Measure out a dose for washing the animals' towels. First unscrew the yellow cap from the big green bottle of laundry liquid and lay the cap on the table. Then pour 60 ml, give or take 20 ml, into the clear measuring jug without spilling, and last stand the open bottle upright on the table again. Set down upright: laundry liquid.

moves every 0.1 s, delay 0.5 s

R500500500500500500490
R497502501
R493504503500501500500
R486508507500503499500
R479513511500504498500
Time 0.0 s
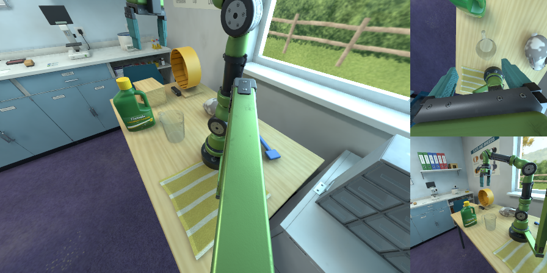C545 R454527389487599498559509580094e520504353

R470519515499506498500
R463523519500507498500
R459525521500508497500
R458525521500508497500
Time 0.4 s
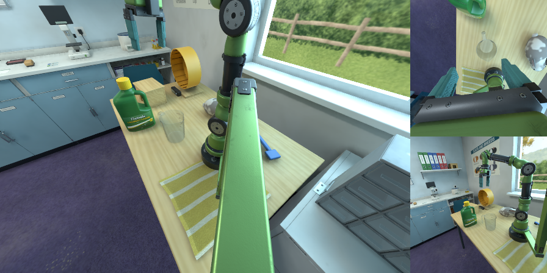C545 R452528390487599499560509580090e519504353

R458525521500508497500
R458525521500508498500
R458525521500508498500
R458525521501508498500
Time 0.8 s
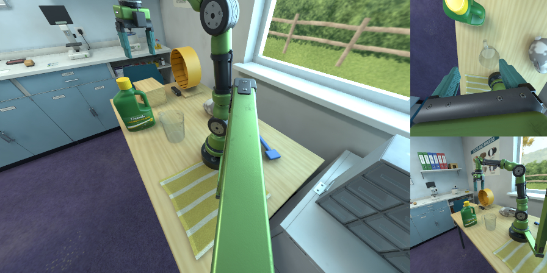C545 R436538399492600499568506573084e504506362

R461523519501507498500
R467520516500506498500
R476514513500504498500
R484509508501503499500
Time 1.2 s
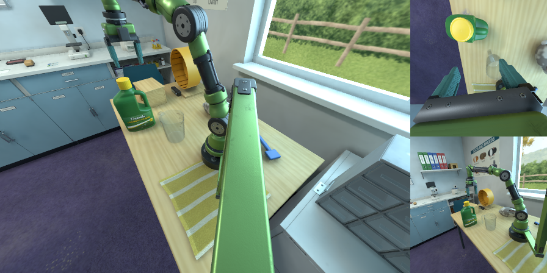C545 R418549408496600499577504564084e485513372

R491504504
hold
hold
R500501500
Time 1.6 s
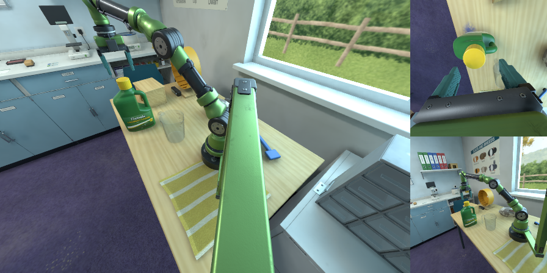C545 R404558415500600499582500557084e468526380

R500504500
R501508500500499500500
R502515499500497500500
R502521499500496500500
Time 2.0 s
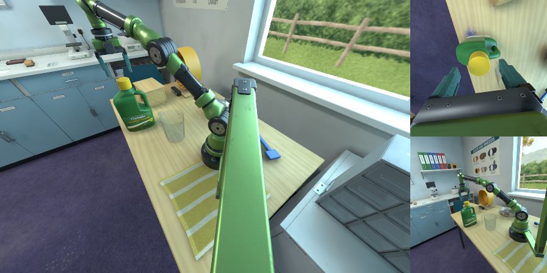C545 R402559416500600500583500556084e465529381

R501525498500496500500
R501524499500496500500
R501518499500497500500
R501511500500498500500
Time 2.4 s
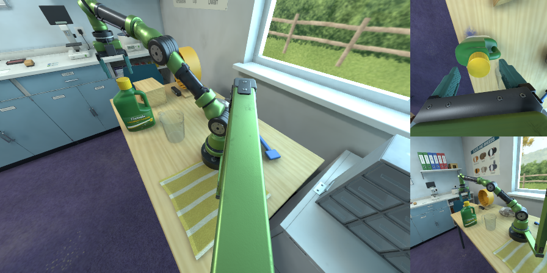C545 R402561416500600500582500557084e466528381

R500505500
R500501500
hold
hold
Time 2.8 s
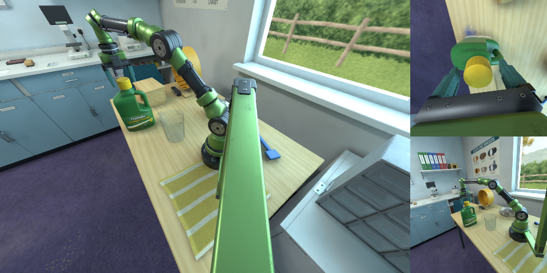C545 R403571415500600500579500562084e470524379

R500500500500500500460
R500500500500500500460
R500500500500500500460
hold
R500500500500500500460
R500500500500500500460
R501500501500500500490
R501500501500500500490
